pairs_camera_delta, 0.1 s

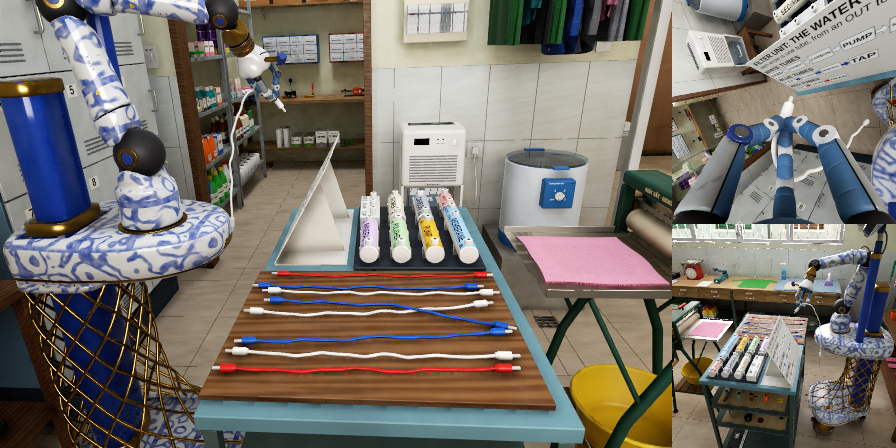R -169 -343 1216, 34 51 79, -71 69 -14, 0, tips 0 -8 148, 5 3 147, -8 6 148. Base. Camera 1345, -4 -93 -37

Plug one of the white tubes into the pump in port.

position x=+0 y=+0 z=+0 thumb thumb_x=+0 thumb_y=+8 thumb_z=-4 index index_x=-8 index_y=-5 index_z=-5 middle middle_x=+11 middle_y=-8 middle_z=-6 | base forward=+0 left=+9 turn_left=+0.0
